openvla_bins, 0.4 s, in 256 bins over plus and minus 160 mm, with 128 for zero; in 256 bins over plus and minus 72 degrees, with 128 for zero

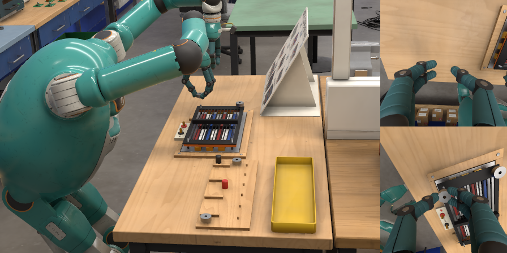R 30 -109 2057, 9 92 37, 91 8 -41, 14, tips 0 -17 145, 12 15 146, -12 15 146. L 82 -224 2213, 5 92 39, -15 39 -91, 27, tips 0 23 146, 12 -21 147, -12 -22 146. Base. Camera 779, -6 -92 -39

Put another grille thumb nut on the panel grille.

129 143 134 128 128 128 0 128 128 128 128 128 128 128 128 128 128 128 128 128 128 128 56 128 128 128 128 128 128 128 128 128 128 128 128
